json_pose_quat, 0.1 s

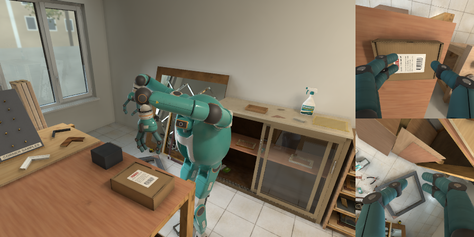R 376 -301 128, 37 -8 -93, 79 -50 36, 26, tips 0 -22 146, 12 21 147, -12 21 146. L 524 283 173, -5 11 -99, -41 90 12, 60, tips 0 39 145, 12 -38 146, -12 -39 147. Base. Camera 884 979 637, -54 -75 -38, -82 58 2
{"right": {"position": [0.376, -0.301, 0.128], "rotation": [0.127, 0.855, 0.482, 0.144], "gripper": 0.026, "thumb": [0.000, -0.022, 0.146], "index": [0.012, 0.021, 0.147], "middle": [-0.012, 0.021, 0.146]}, "left": {"position": [0.524, 0.283, 0.173], "rotation": [0.014, 0.212, -0.976, -0.057], "gripper": 0.060, "thumb": [0.000, 0.039, 0.145], "index": [0.012, -0.038, 0.146], "middle": [-0.012, -0.039, 0.147]}, "base": [0.000, 0.000, 0.000]}

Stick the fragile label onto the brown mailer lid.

{"right": {"position": [0.377, -0.301, 0.127], "rotation": [0.126, 0.855, 0.482, 0.143], "middle": [-0.012, 0.021, 0.147]}, "left": {"position": [0.526, 0.283, 0.171], "rotation": [0.018, 0.212, -0.976, -0.058], "index": [0.012, -0.039, 0.147], "middle": [-0.012, -0.038, 0.147]}}
